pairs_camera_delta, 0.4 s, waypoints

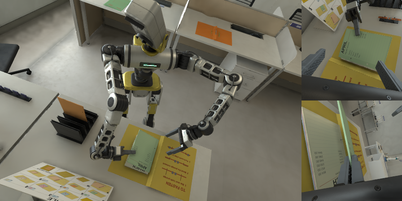R -102 299 975, 88 14 46, 48 -41 -78, 3. L 94 227 890, -82 46 34, 3 -57 82, 110. Base. Camera 1064, 17 -57 -80

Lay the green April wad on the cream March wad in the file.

R: position x=-2 y=+1 z=+1 rotation rx=-0.3 ry=+0.0 rz=+0.2 grip=-3 | L: position x=+0 y=+0 z=+0 | base forward=+0 left=+0 turn_left=+0.0
